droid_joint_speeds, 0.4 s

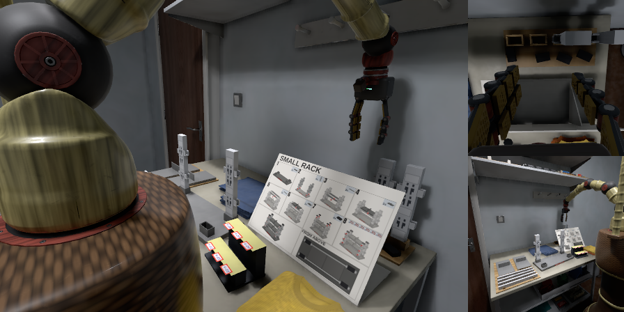R joints 2 40 19 57 1 57 -4, 822 -27 362, 13 1 -99, 3 -100 0, 66. Torso joints 424. Base. Camera 39 -376 514, 56 78 -29, 81 -58 1

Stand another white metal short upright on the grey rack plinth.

[0.14, 0.53, -0.22, -0.52, 0.02, 0.20, -0.12, 0.50, 0.000, 0.000, 0.000, 0.000]
